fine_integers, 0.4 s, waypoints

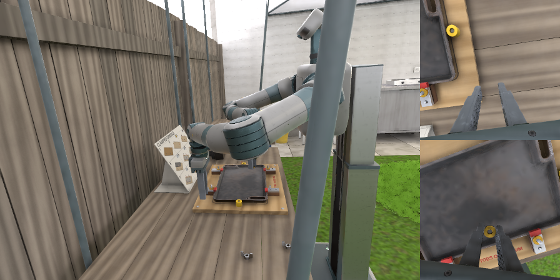R 348 -14 884, 0 -1 -100, -45 -89 1, 23. L 534 301 890, 0 0 -100, -1 100 0, 34. Base. Camera 300 1203 1372, 20 -94 -27, -98 -19 -8
34836,-1394,88398,30482,-7191,71,2285,53426,30143,88955,187,-31379,65,3356,0,0,0

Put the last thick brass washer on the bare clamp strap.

27950,10170,88190,31407,-1077,37,1495,53419,30134,88939,187,-31382,66,3409,0,-1,3
